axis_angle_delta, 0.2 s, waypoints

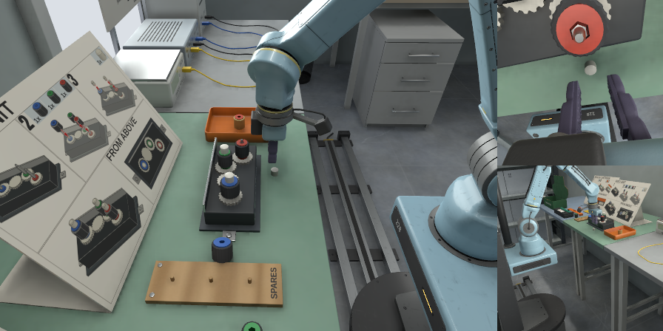R 474 -73 61, 1 1 -100, 0 -100 -1, 28. Camera 499 474 491, 3 -77 -64, -100 -3 -1

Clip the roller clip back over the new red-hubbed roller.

position: -0.6 -0.1 -1.8; rotation: -0.95 -0.26 0.15 0.1
